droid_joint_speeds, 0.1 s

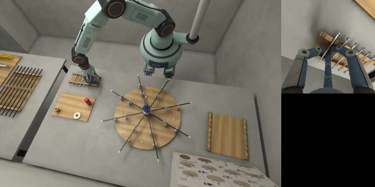R joints 54 38 98 13 39 25, 275 -429 26, 0 0 -100, 1 -100 0, 19, tips 0 -18 146, 15 9 146, -16 9 147. Torso joints 203. Base. Camera 793 63 929, -46 -14 -88, -20 98 -5

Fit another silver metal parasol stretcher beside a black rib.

[0.00, 0.00, 0.00, 0.00, 0.00, 0.00, 0.91, 0.000, 0.055, -0.008, -0.045, -0.023, -0.005, 0.044, -0.022, -0.005, 0.000, 0.000, 0.000, 0.00]
